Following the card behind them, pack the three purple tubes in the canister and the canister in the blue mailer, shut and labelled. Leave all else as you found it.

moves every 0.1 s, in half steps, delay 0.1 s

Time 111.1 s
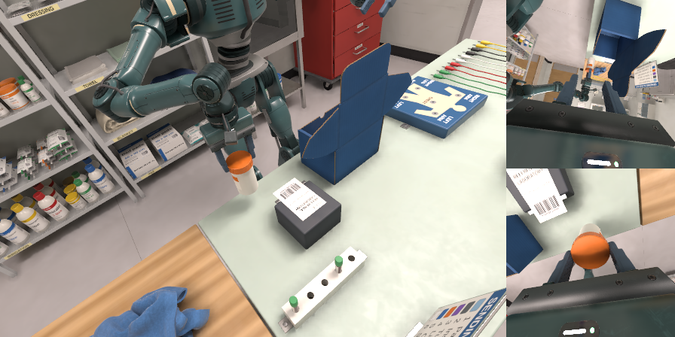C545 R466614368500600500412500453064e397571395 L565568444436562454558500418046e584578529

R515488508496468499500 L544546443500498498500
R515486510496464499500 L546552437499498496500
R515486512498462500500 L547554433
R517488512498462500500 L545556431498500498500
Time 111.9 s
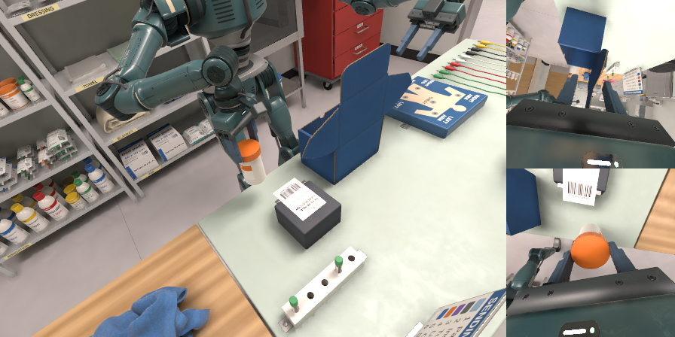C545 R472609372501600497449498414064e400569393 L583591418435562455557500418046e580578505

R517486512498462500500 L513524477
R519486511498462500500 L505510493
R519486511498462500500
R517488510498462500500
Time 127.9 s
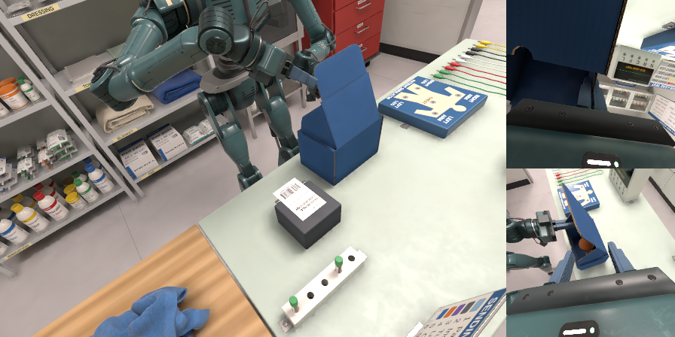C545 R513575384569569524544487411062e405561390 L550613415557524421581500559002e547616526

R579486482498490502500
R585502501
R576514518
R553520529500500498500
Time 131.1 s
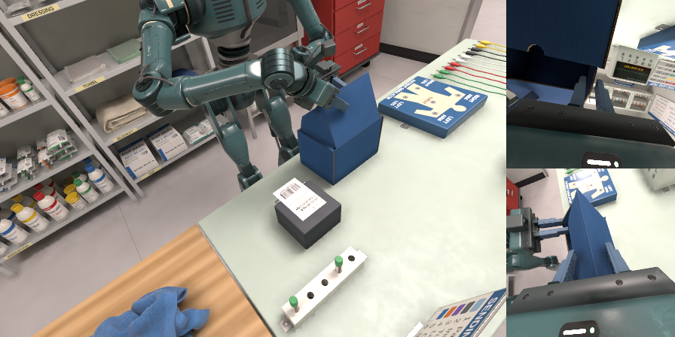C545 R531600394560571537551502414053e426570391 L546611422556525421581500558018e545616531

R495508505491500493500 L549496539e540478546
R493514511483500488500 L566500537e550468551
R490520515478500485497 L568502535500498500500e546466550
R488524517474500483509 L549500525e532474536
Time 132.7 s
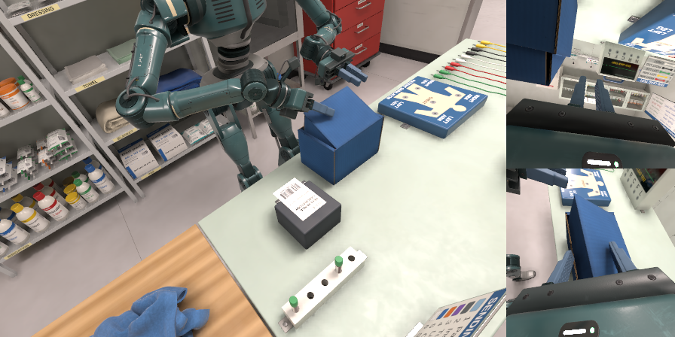C545 R524614404574565517548467418067e409578395 L560610434557525422581500559018e556609545

R495512509531500524500
R497512506531500522500
R499510504531500522500
R500506502529500522500
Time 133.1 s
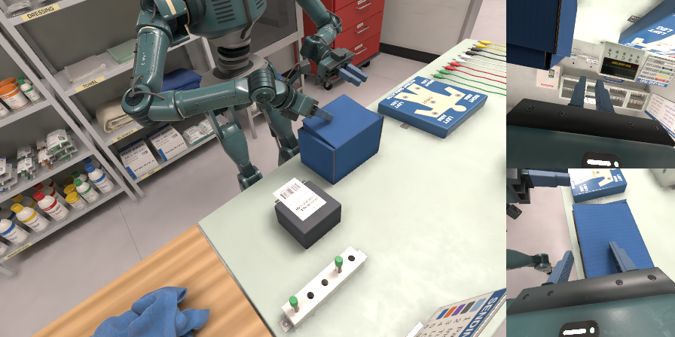C545 R524616406564570531551491414066e413578394 L560610434557525422581500559018e556609545

R502504500526500519500
R502506498520500515500
R502508498511500507500
R502508498504500502500
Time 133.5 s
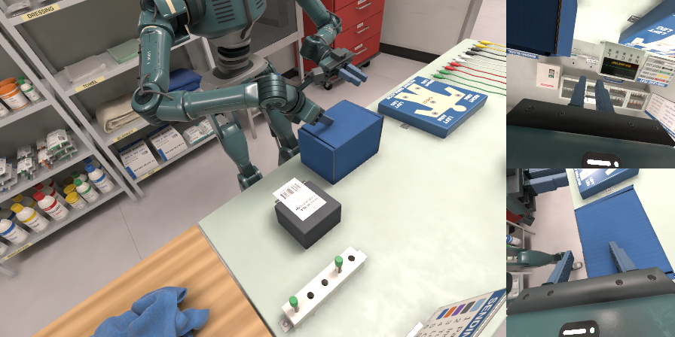C545 R524617406554571546550516415066e420578394 L560610434557525422581500559018e556609545

R502508498
hold
hold
R500504500
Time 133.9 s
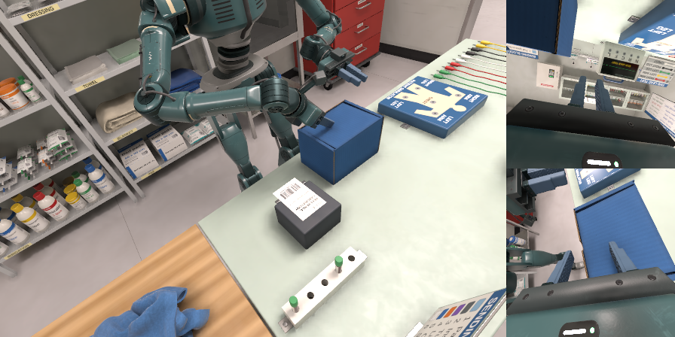C545 R524618406554571546550517415066e421578394 L560610434557524422581500559018e556609545

hold
hold
hold
R498474498500500502460 L503498490489514505510
R497442496500502502460 L505494480478528511500
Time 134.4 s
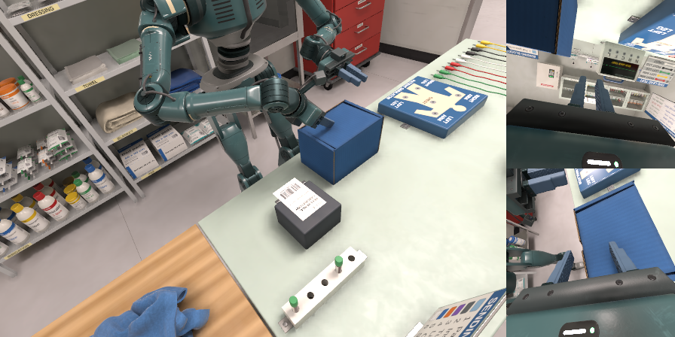C545 R524618406554571546550517415066e420577394 L560610433556524421582501558018e558608547

R490416485496504499460e484458484 L505492474473538519500
R477412473494506497460e472450482 L502490472471544522500
R467414459494508497460e463456487 L498488467475546525500
R460418450494508497465e463462491 L494488465478548529500
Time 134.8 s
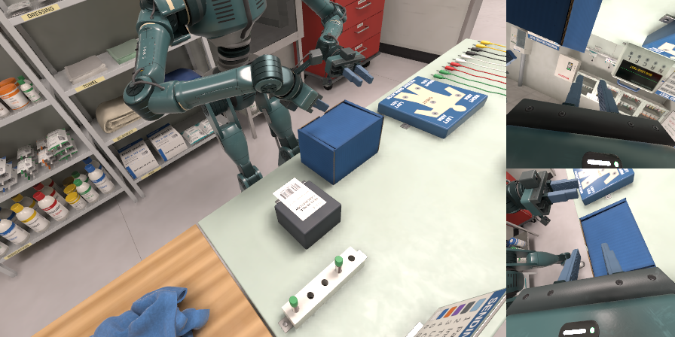C545 R520600402556572542548514413031e415568391 L561608428528512405593521530028e564601553

R459420446494506497500e465462493 L489484462483546534500
R459424446494506497500 L479484459493544539500
R459424444494506497500 L468480453502538545500
R461424444494508497500 L458480452512528548500
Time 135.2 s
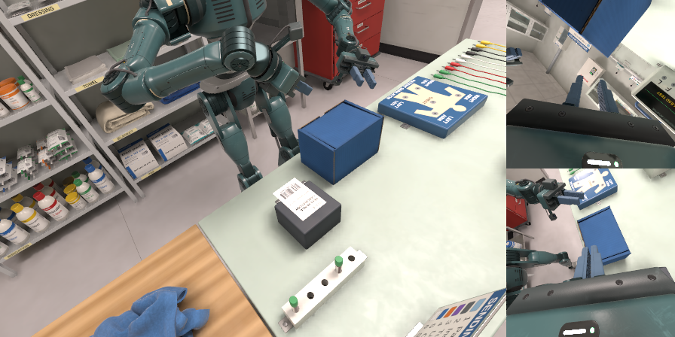C545 R511583390559572536543510410000e408560390 L557605419492506400588548496028e572595546

R461422444493508495500 L448480453522516549500
R463426445491508493500 L439482454530504548500
R468434449493508493500 L433484457534494547500e537444416
R477450461495506495500 L432490461536486545500
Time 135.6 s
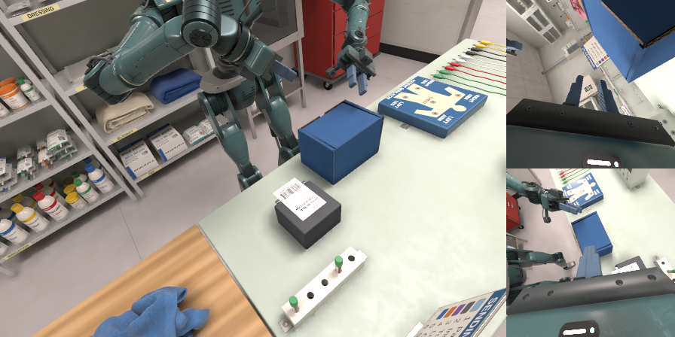C545 R504568380564572529538504408000e404555389 L547601410480515403567574497028e580585534

R487472478496504498500 L432494463537480543500
L430498465535476541500
L430504465533472539500
L432508465531468538500e451532409
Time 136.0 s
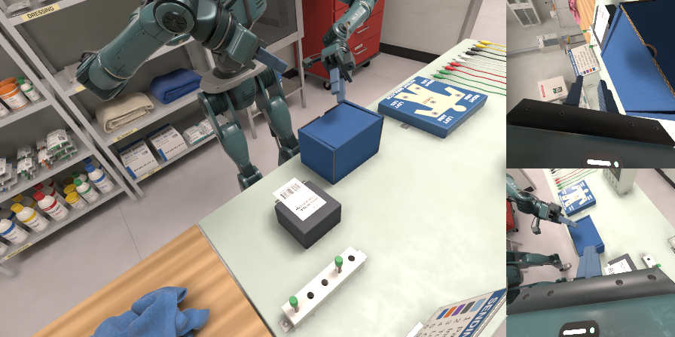C545 R501561374566571525535500406000e402553390 L533599401485533407537589526028e581583516

L430516463530464536500e437536407
L433522459528462534500e423538407
L430532453526460534500e407540411
L427540444522460531500e394534416
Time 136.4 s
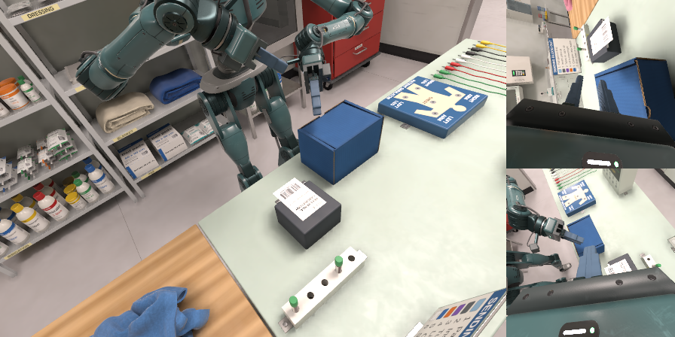C545 R501562374566571525535500406000e402553390 L518603393496551414502586551028e568590496

R500500498 L427546438517464524500e391524423
L430548436510470517500
L432548433505476511500e383518451
L434546431503482508500e387508457
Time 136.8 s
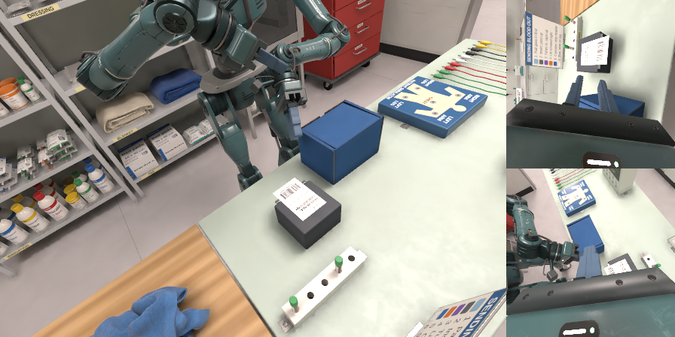C545 R501562374566571525535500406000e402553390 L503612380506562422471576558028e545596480

L443538440499490504500e410492464
L456528450498494502500e433484471
L476516471e464488483
hold
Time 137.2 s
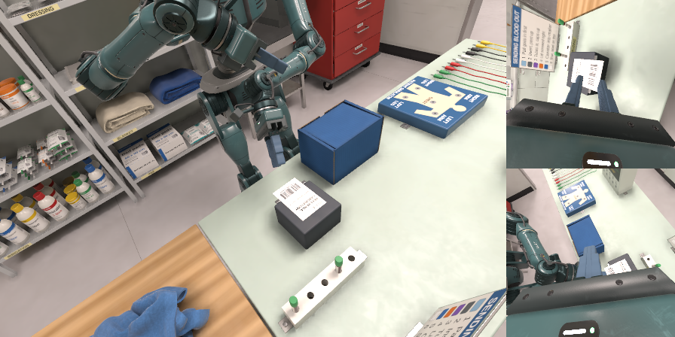C545 R501562374566571525535500406000e402553390 L489621366511564424461574556028e523594471

hold
hold
hold
hold
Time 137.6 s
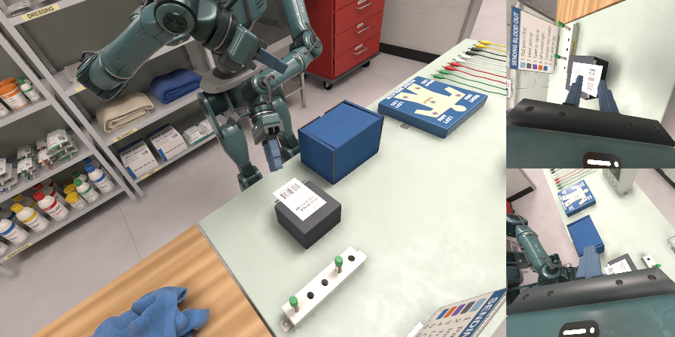C545 R501562374566571525535500406000e402553390 L489621366511563423462574555028e523594471

L504528497500498500500
L507552493
L509554489500498500500
L514540484
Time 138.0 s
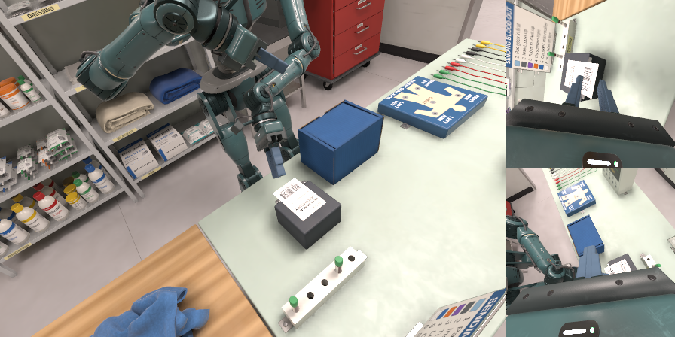C545 R501562374566571525535500406000e402553390 L491630364513563423461574555028e521596471

L517520476500498500500
L519500474
L515484480
L509478489e509486489
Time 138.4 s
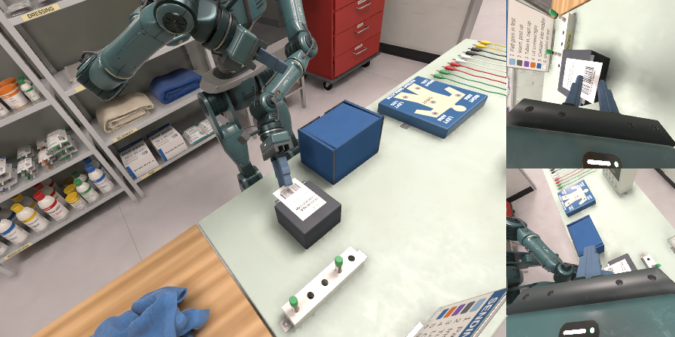C545 R501562374566571525535500406000e402553390 L494632360513563424461574555028e519594469

L503482494
hold
hold
L500500500498500500472
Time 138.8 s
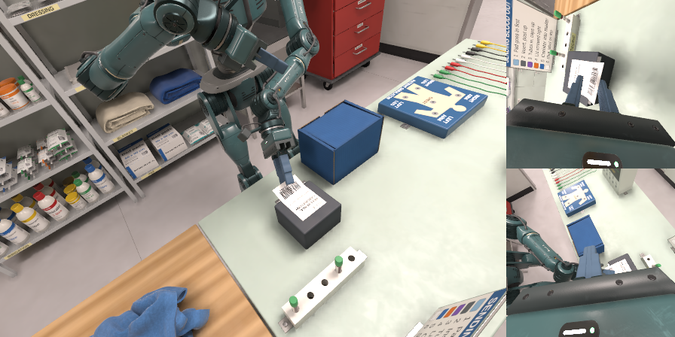C545 R501562374566571525535500406000e402553390 L495629359513563424461574554028e520592468

hold
L500500500500500500500
L500500500
hold
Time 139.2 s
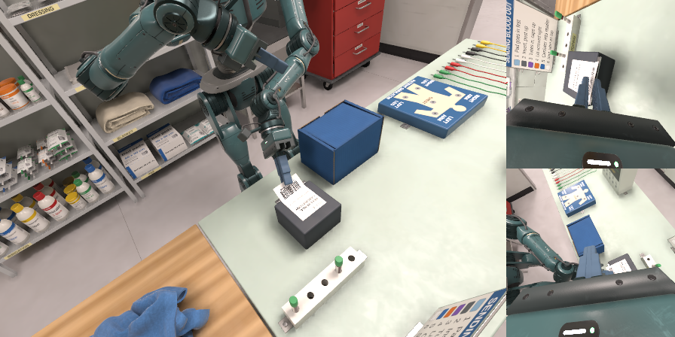C545 R501562374566571525535500406000e402553390 L495629359513563423461574554004e520592468

hold
hold
hold
L500476500
L500452500
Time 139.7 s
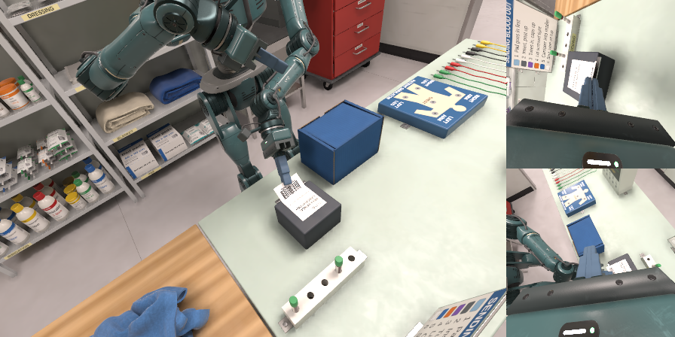C545 R501562374566571525535500406000e402553390 L495629359513563423461574554000e521592468

L498438502
L497432506e515484492
L495426509e515482490
L492426513500502500500e515484492
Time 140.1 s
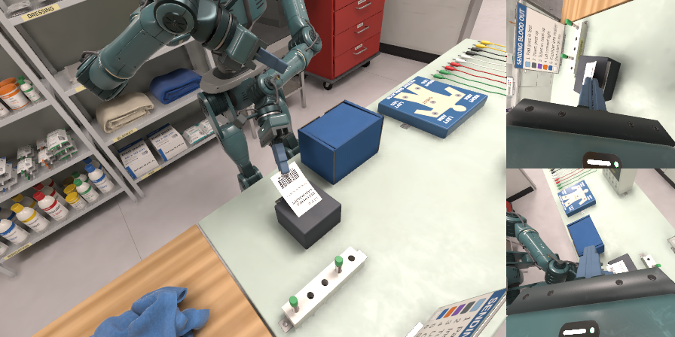C545 R501562374566571525535500406000e402553390 L494615359513563423461574554000e524589466

L494446515498508502500
L502474518496514503500
L516490534496522503500
L526494552494532503500
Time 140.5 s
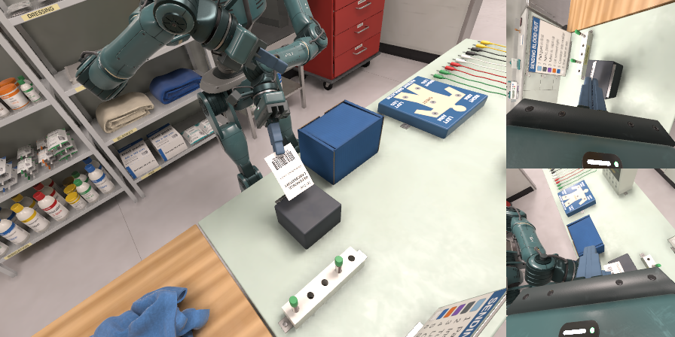C545 R501562374566571525535500406000e402553390 L494605363508562422463575555000e528589467

L534490561494536503500e594524557
L538486561494538501500e596508555
L539480554496540499500
L538476547498540498500
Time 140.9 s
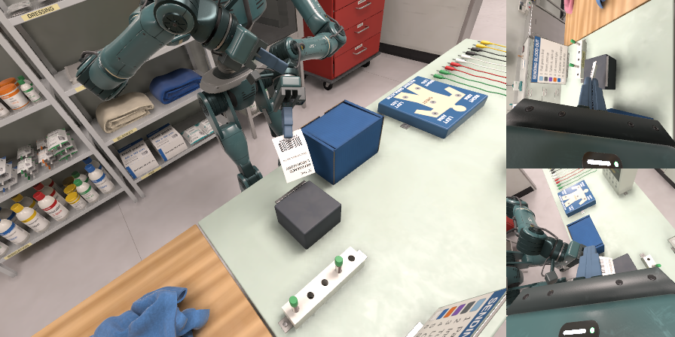C545 R501562374566571525535500406000e402553390 L500603375488558419476577559000e546594479

L539470539498540498500
L538470533498538498500
L537468527498538498500
L537468525501540496500
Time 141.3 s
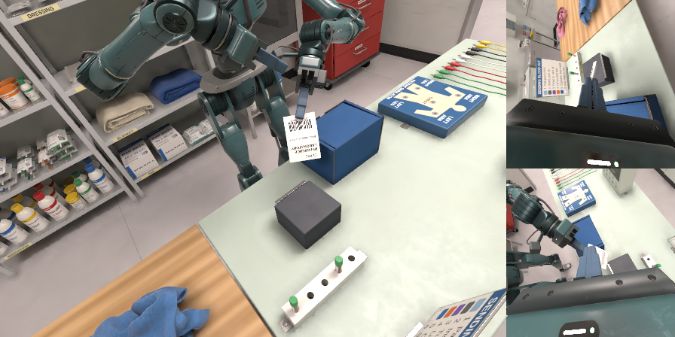C545 R501562374566571525535500406000e402553390 L509596385464557426498579562000e564587488

L538472521501538496500
L538476521501538496500
L538480521502538498500
L538484521502540498500
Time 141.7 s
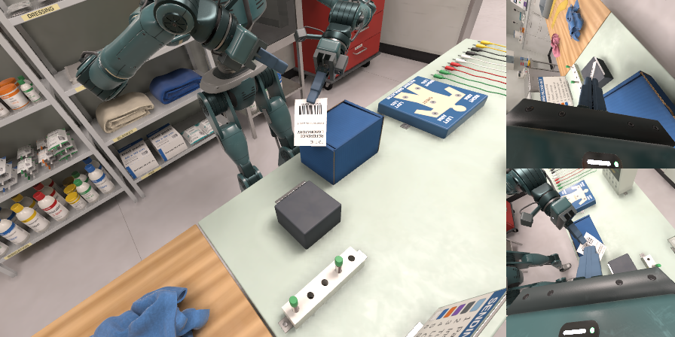C545 R501562374566571525535500406000e402553390 L516591389448558437516578560000e570582490

L538490521502540496500
L537496523502540496500
L539500525502540498500
L539508525502538498500
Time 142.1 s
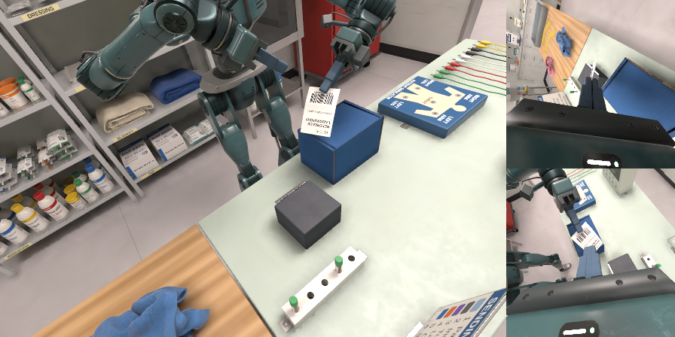C545 R501562374566571525535500406000e402553390 L526588395433561459537576553000e571577488

L540514521502538498500
L538518519504538499500
L530516514504532499500
L521514509502524498500
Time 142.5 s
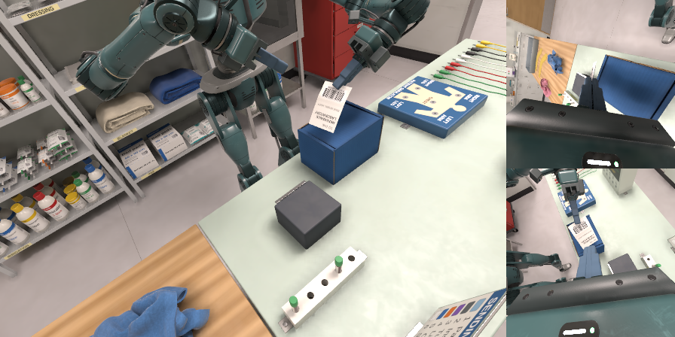C545 R501562374566571525535500406000e402553390 L533591399425562477549575544000e570573484

L512508504502512500500
L506504501
hold
hold
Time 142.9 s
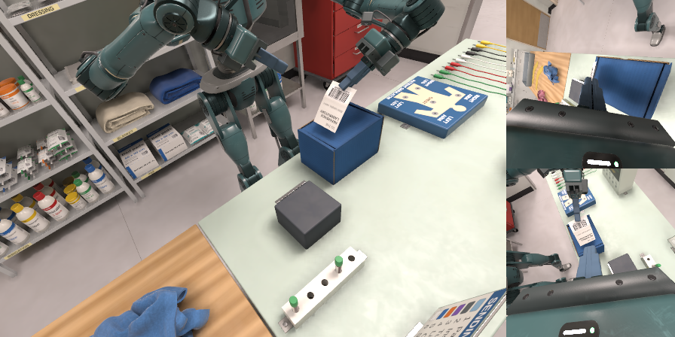C545 R501562374566571525535500406000e402553390 L536593400423562487554575539000e567571480

R511530507
R522560515
R530582520
R533590524
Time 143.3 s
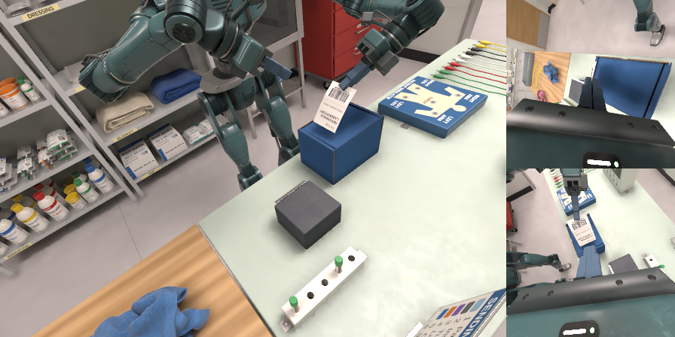C545 R503568376566571525535500406000e402555390 L536593400423563487554575539000e567571480

R535594525
R535594525
R535594525
R533592524e515532506
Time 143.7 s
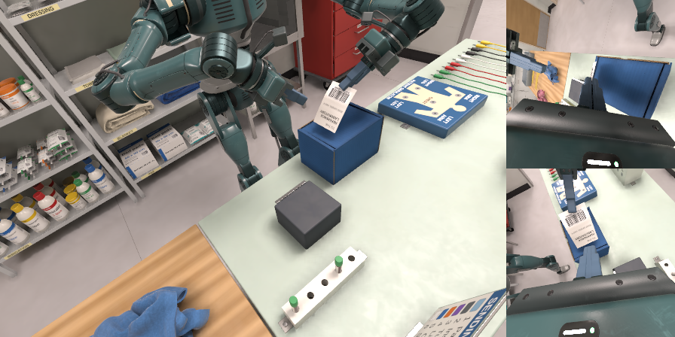C545 R510588381566571525535500406000e405564391 L536593400423563487554574540000e567571480

R530580520
R522564515
R511536507
R504512502
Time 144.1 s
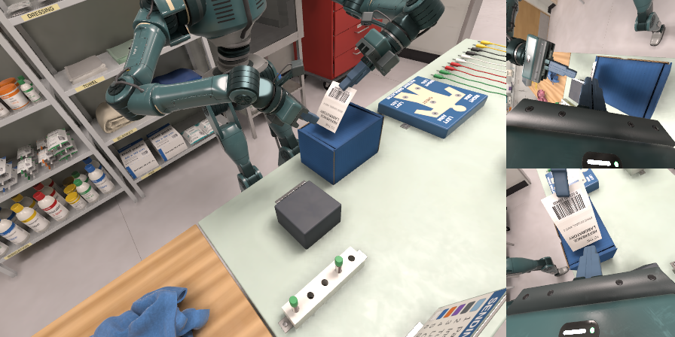C545 R517606386566571525536500407000e409571392 L536593400423563487554574540000e567571480

R500500500
hold
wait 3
R498498498
hold
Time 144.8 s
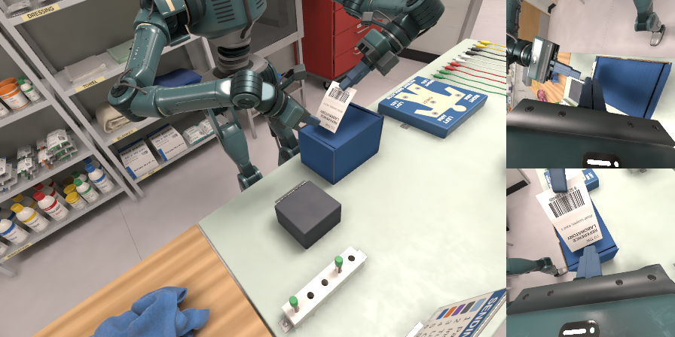C545 R517607386566571525535500406000e409571392 L536593400423563487554574540000e567571480

hold
hold
L501514504500502500500
L503530510
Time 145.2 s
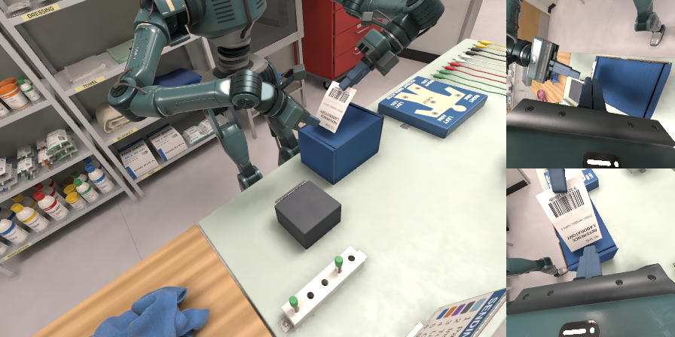C545 R517606385566571525535500406000e409571392 L536594400423563487554575539000e567571480

L507540511500502500500
L511540511
L517538512
L520536515e508508515
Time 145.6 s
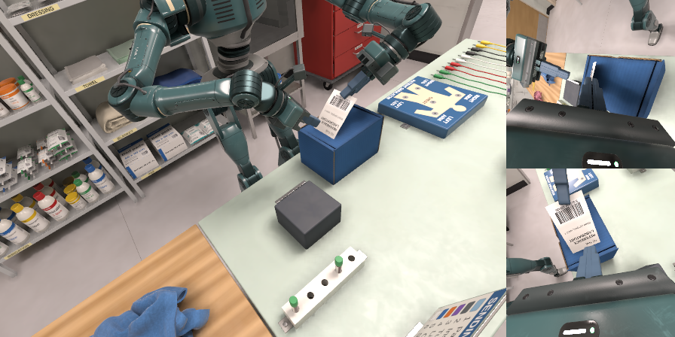C545 R517606385566571525535500406000e409571392 L538602403423563488554575539000e568575483

L520536515
R503502504 L519538512
R522514517500502500500 L515540510
R540526531500504500500 L511538507
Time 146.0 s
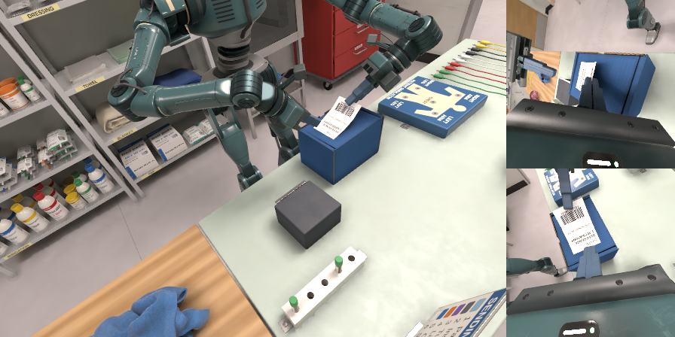C545 R519608387566571525535500406000e410571392 L542610405423562488554575539000e568577485

R547532538500504500500 L507524505
R542534534
R527538524500502500500
R513536512
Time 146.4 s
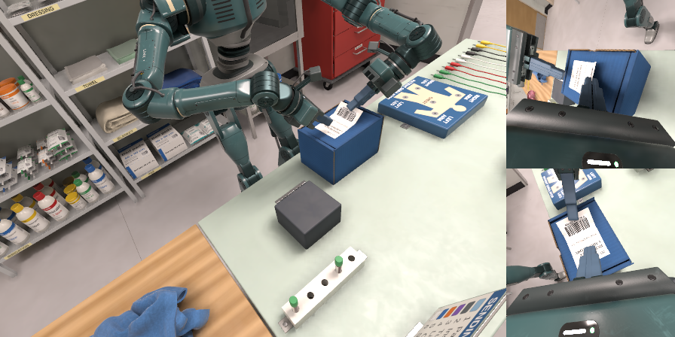C545 R527615394566571523533500406000e417575393 L543613406423563488554575539000e568578486

R504530502
R500520498
R500510500
hold
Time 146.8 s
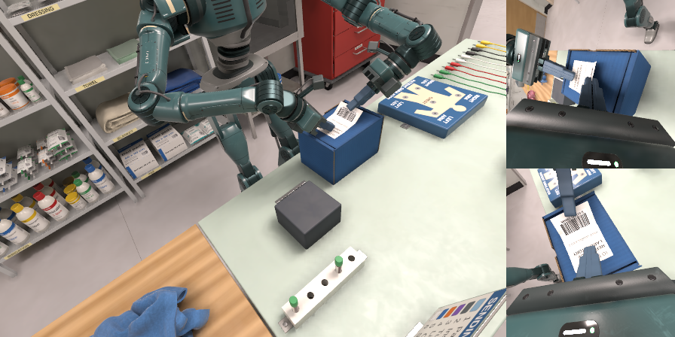C545 R528619394567571523533500405000e417577394 L543613406423563488554574539000e568578486

hold
L500502500500500500514
hold
hold
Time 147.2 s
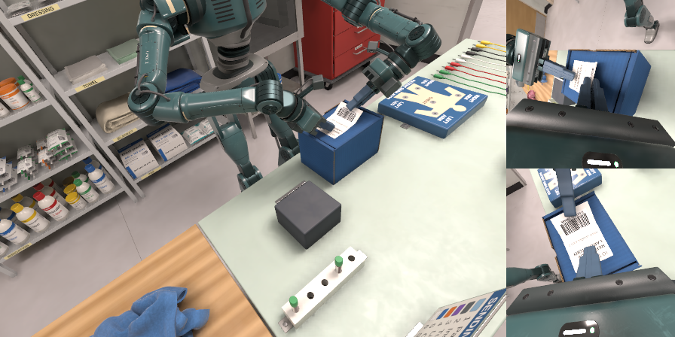C545 R528619394567571523533500405000e417577394 L543613406423563487555574538008e568579486

hold
hold
hold
L520488503
